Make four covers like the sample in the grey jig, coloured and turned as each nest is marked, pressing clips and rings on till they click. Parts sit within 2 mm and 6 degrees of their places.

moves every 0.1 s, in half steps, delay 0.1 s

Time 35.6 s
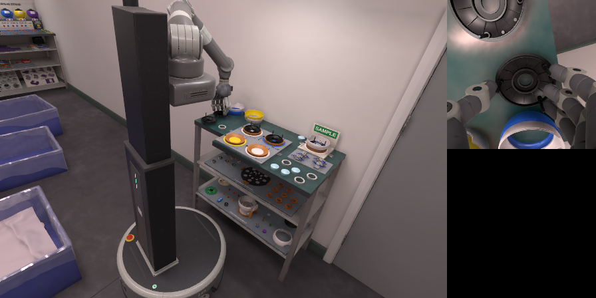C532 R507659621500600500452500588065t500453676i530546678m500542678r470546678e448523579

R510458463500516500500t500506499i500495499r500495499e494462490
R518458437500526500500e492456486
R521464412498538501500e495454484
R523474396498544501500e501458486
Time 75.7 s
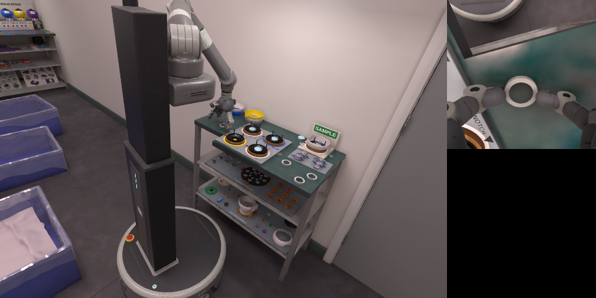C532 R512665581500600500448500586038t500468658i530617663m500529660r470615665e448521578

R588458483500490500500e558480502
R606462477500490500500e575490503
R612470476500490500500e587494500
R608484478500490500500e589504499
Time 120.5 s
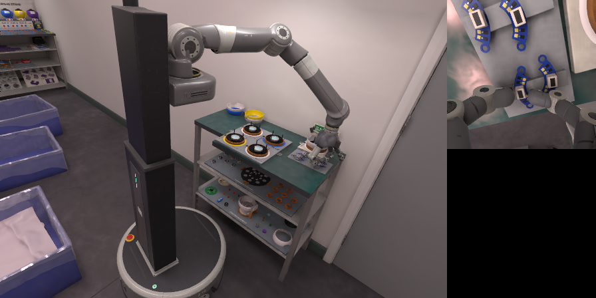C532 R628666498500600500588501548016t500479658i530624657m500519660r470625657e553537525

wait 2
Rt500504500m500496500
Rt500505500m500495500
Rm500495500
Rt500504500m500495500
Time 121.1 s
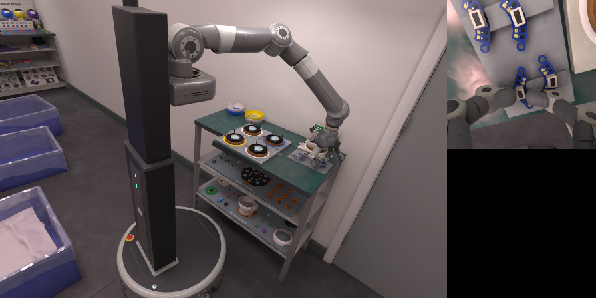C532 R628666498500600500588500548009t500482658i530624657m500515660r470625657e553537525

Rt500503500m500495500
Rt500499500m500499499
R500500500t500500499i500496504m500497498r500495504
R498490501500502500500i500494505m500498498r500493506
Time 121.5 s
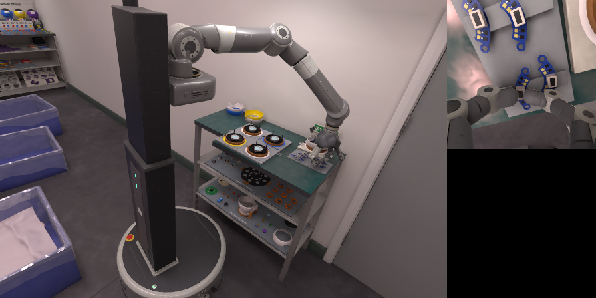C532 R628666498500600500588500548006t500483658i530624657m500513660r470624657e553537525

R494476506500506500500t500502499i500493506m500497499r500493506
R484466519500518500500i500494505r500492506
R470464535500534500500i500494505e471468548
R454464554500554500500i500496503r500495503e456466569
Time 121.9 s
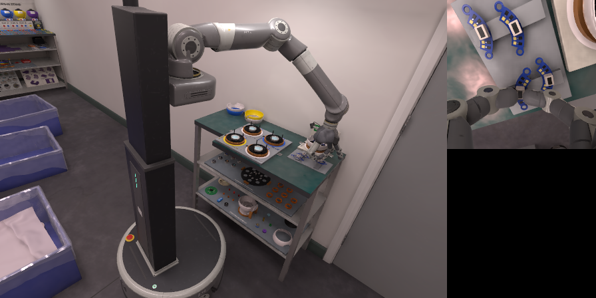C532 R625660501500600500592500539005t500483658i530617664m500512660r470615665e552533527

R439464573500568500500i500499501m500497499r500497502e444466581
R429470583500578500500r500498502e432478591
R426478586499584503500
R424484587499588503500i500501499
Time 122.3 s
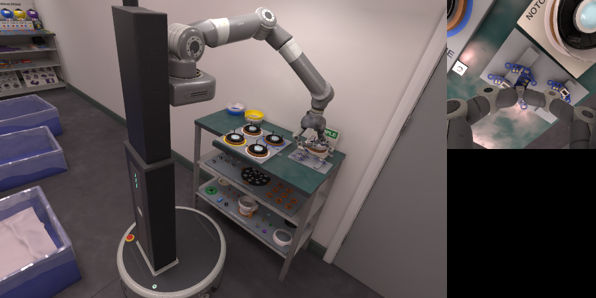C532 R611653517501600500599499485005t500483658i530615665m500511660r470612667e539526545

R425488588500588500500
R423492589500586500500r500500499e408508575
R423496589501586502500e406518569
R425500588501586502500r500499500
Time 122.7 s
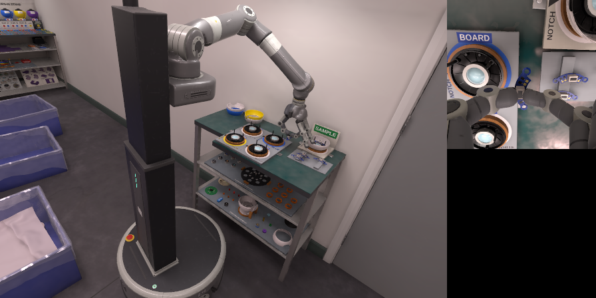C532 R594651537501600500568499427005t500483658i530613667m500511660r470610668e520526563

R428500585501584502500
R430500581501582502500
R432502580498580501500e403540541
R432502580498578501500e400546536
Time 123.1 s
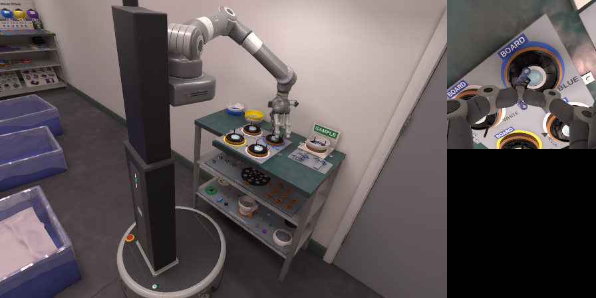C532 R578650555500600500510500400005t500483658i530613667m500511660r470610668e499529575

R432502580500578500500e405534525
R437504574503574501500e421524516
R444506565501564502500e429522511
R458506550500548500500e448524506
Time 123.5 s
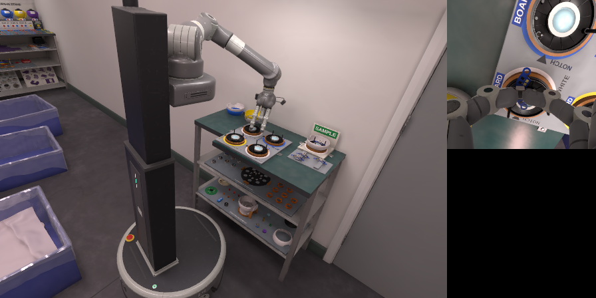C532 R564651572500600500454500411005t500483658i530613667m500511660r470610668e478537581

R473506533500532500500
R486506516500518500500
hold
R500500500501500502500
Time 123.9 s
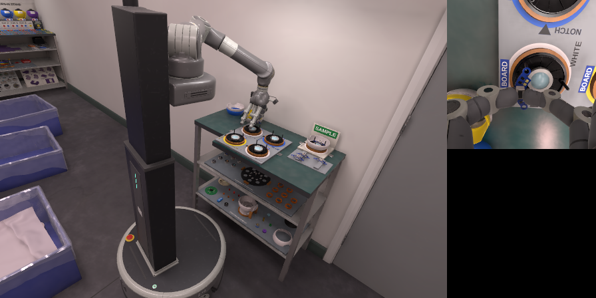C532 R558652579500600499436500423005t500483658i530613667m500511660r470610668e469541582

R500500500
hold
R500502500
R500504500498500501500
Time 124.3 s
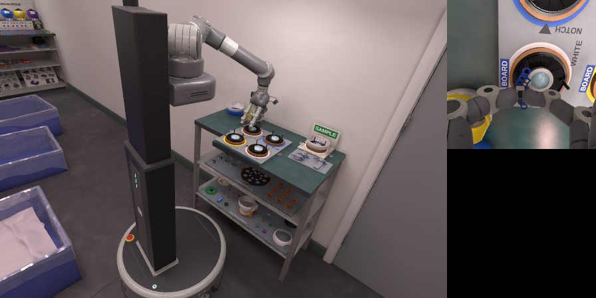C532 R558652579500600500436500423005t500483658i530613667m500511660r470610668e469541582

R502510499497500502500
R502520499
R500526500
R500528500
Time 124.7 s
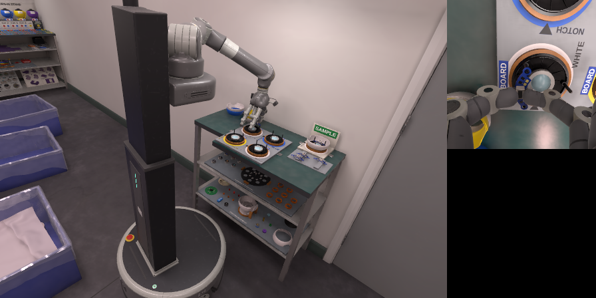C532 R559656579499600498436498423005t500483658i530613667m500511660r470610668e470543582

R500526500
R500518500
R500510500
hold
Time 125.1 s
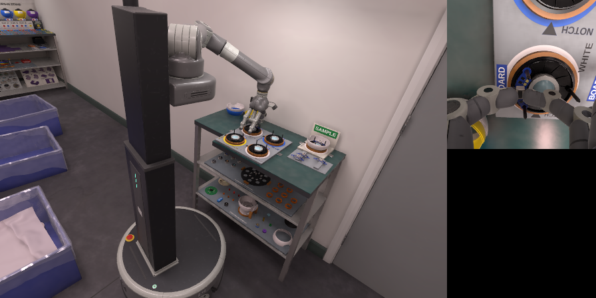C532 R559661579499600498436498423005t500483658i530613667m500511660r470610668e471547582

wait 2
Rt500501500i500502498m500498499
Rt500501500i500501500m500499500
R500498500500498500500t500499500m500501500
R500496500t500497500i500502499m500503500
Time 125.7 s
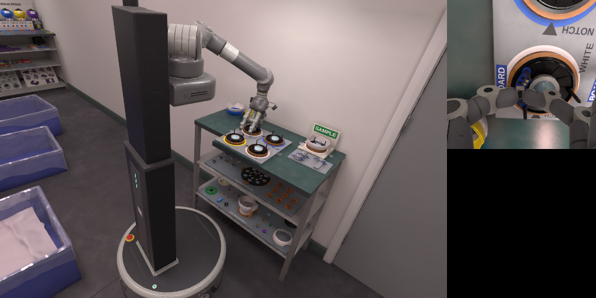C532 R559661579499600498436498423005t500483658i530611668m500511660r470610668e471547582

R502490496t500495500i500500501m500505500
R506482491t500496500i500506496m500506500r500507495
R520474479500498500500t500498500i500508493r500510493
R535474462500496500500i500506495r500510493e529484498
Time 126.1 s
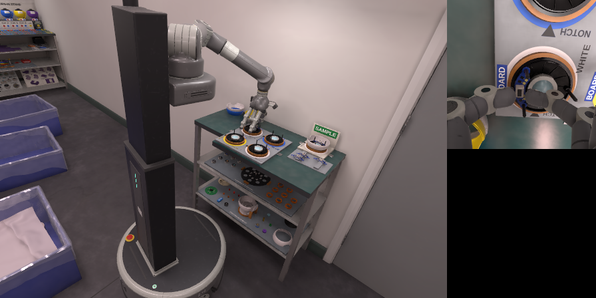C532 R559658578499600498437498423013t500480658i530614666m500516660r470611667e472545582

R555478440500492500500i500509492r500508494e549490496
R569486425500488500500i500509492r500505496
R575492416502488499500i500509492r500504497
R578496412502488499500i500505496
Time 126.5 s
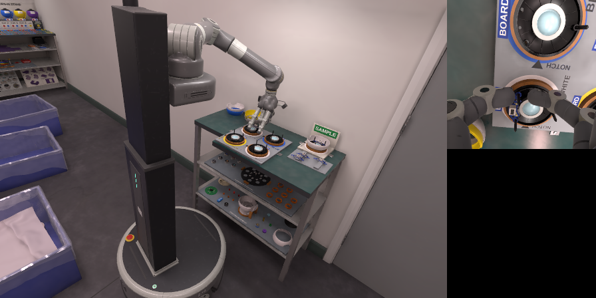C532 R570654566499600498441498419016t500479658i530619662m500518660r470622659e483542581

R579500414500488500500i500505496e591504472
R579504414500488500500i500502498e588508467
R579508414502486499500e589512462
R578510412502486499500i500501499
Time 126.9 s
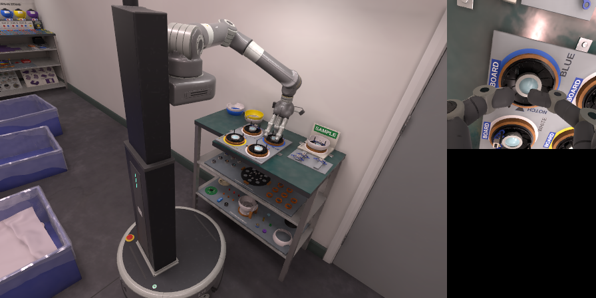C532 R588654547499600499449499414016t500479658i530624658m500518660r470625657e503542574

R578510412501488497500i500503497
R577512415501488497500
R570510424501490497500e574520445
R559508436502492499500e555518452
